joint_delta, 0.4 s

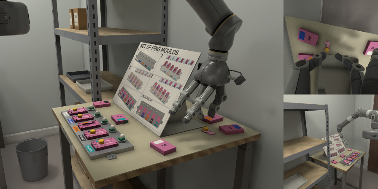R joints 46 78 44 71 147 -65 16, 660 -208 75, -6 10 -99, -99 -13 5, 27, tips 0 -26 176, 30 124 157, 0 24 178, -30 124 157. Torso joints 981. Base. Camera 95 -827 376, 45 85 -28, 89 -46 0

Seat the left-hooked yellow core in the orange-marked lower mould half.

R471531489463483515508501t500500500i500500500m500499500r500500500 B500500500
